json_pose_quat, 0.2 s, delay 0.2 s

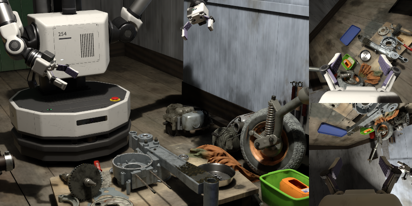R 587 -179 479, 51 70 -50, -76 64 11, 96. L 599 318 601, 68 -44 -59, -71 -59 -38, 96. Camera 2130 -673 891, -85 44 -30, 47 88 -1
{"right": {"position": [0.587, -0.179, 0.479], "rotation": [0.432, -0.340, 0.796, 0.254], "gripper": 0.096}, "left": {"position": [0.599, 0.318, 0.601], "rotation": [0.021, 0.767, -0.452, 0.455], "gripper": 0.096}}

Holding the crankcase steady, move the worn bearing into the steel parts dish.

{"right": {"position": [0.584, -0.175, 0.473], "rotation": [0.442, -0.352, 0.786, 0.250]}, "left": {"position": [0.598, 0.315, 0.596], "rotation": [0.024, 0.769, -0.452, 0.451], "gripper": 0.093}}
